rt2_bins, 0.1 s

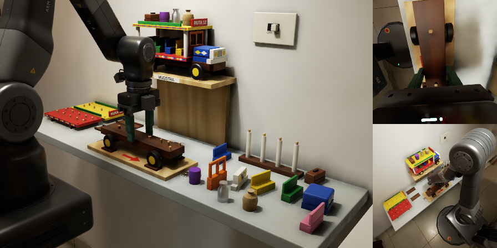R 415 -11 868, 0 0 -100, 100 -2 0, 56. Base. Camera -253 -732 1222, 73 61 -32, 64 -77 1

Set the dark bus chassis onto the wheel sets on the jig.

0 128 128 126 127 127 128 94 128 128 128
